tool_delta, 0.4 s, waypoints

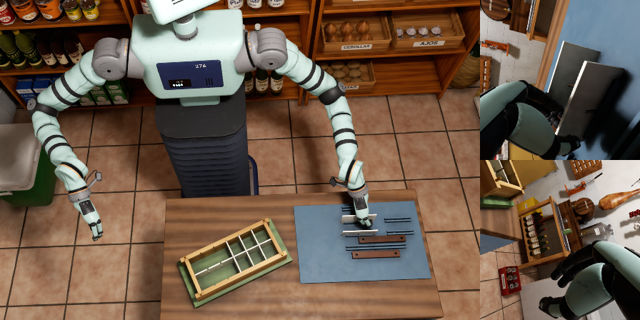R -499 1284 418, -15 91 -39, 59 -24 -77, 24, tips 13 21 105, 18 57 105, 3 57 105. L 367 1433 507, 46 89 1, -3 0 100, 20, tips 13 -23 105, 17 -56 105, 4 -55 105. Base. Camera 1487, -4 89 45, 100 4 0

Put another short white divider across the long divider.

R500500500500500500501t500500500i500500500 L500500500500500500487t500493500i500507500m500508500 B500500500
